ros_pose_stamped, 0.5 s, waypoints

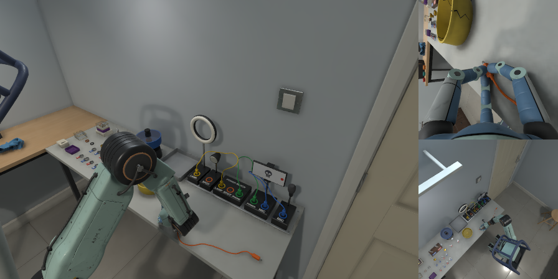R 391 99 11, 28 74 -61, -21 -57 -79, 6, tips 0 -10 145, 12 0 144, -12 -1 144. Base. Camera -42 -449 818, 68 49 -54, 58 -82 -1
pose: {position: {x: 0.3914, y: 0.0989, z: 0.0106}, orientation: {x: -0.884, y: 0.160, z: -0.080, w: 0.433}}
gripper: {position: 0.0064}
thumb: {thumb_x: 0.0000, thumb_y: -0.0103, thumb_z: 0.1449}
index: {index_x: 0.0117, index_y: -0.0001, index_z: 0.1439}
middle: {middle_x: -0.0117, middle_y: -0.0006, middle_z: 0.1443}
base: {forward: 0.0000, left: 0.0000, turn_left: 0.000}

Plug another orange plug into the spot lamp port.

pose: {position: {x: 0.3910, y: 0.0996, z: 0.0325}, orientation: {x: -0.884, y: 0.160, z: -0.079, w: 0.431}}
gripper: {position: 0.0000}
thumb: {thumb_x: 0.0000, thumb_y: 0.0002, thumb_z: 0.1394}
index: {index_x: -0.0071, index_y: -0.0053, index_z: 0.1332}
middle: {middle_x: 0.0075, middle_y: -0.0058, middle_z: 0.1325}
base: {forward: 0.0000, left: 0.0002, turn_left: 0.000}
